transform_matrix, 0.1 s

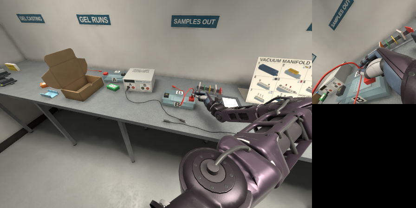R 283 -641 108, 98 17 -7, 17 -99 1, 3, tips 17 31 104, 21 44 105, 2 47 106, -8 35 48, -18 35 43. Base. Head -50 40. Camera 103 -68 503, 49 -58 -65, -77 -64 0
matrix: 0.071 0.168 0.983 0.283 0.024 -0.986 0.167 -0.641 0.997 0.011 -0.074 0.108; gripper: 0.003; thumb: 0.017 0.031 0.104; index: 0.021 0.044 0.105; middle: 0.002 0.047 0.106; ring: -0.008 0.035 0.048; little: -0.018 0.035 0.043
base: 0.000 0.000 0.000
head: -0.876 0.705

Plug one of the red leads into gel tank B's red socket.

matrix: 0.078 0.169 0.982 0.283 0.021 -0.986 0.168 -0.641 0.997 0.008 -0.080 0.101; gripper: 0.000; thumb: 0.016 0.055 0.093; index: 0.017 0.033 0.100; middle: 0.004 0.034 0.099; ring: -0.008 0.035 0.047; little: -0.018 0.034 0.043
